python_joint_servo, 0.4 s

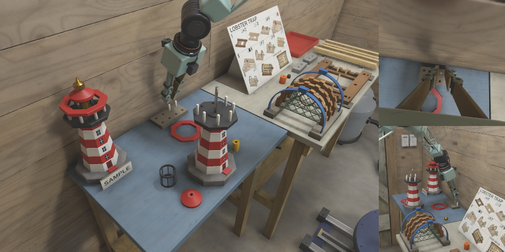R joints -29 63 69 -21 30 -135, 1019 469 91, 38 0 -93, 0 -100 0, 22. Torso joints 179. Camera 375 1061 664, 52 -57 -64, -74 -67 0
arm.servo_j([-0.499, 1.098, 1.200, -0.365, 0.528, -2.359])
arm.gripper.move(0.022)
torso.move(0.179)

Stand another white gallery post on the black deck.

arm.servo_j([-0.501, 1.099, 1.212, -0.396, 0.506, -2.332])
